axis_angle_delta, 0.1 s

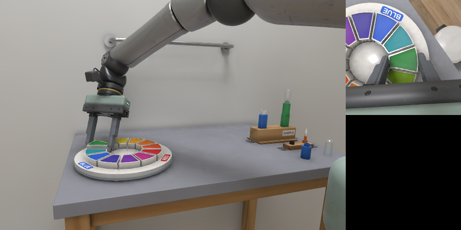R 544 450 823, -39 22 -89, 50 87 0, 50. Camera -70 452 1009, 94 -30 -19, -30 -95 2

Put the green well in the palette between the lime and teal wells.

position: 0.0 0.0 -0.6; gripper: 4.0
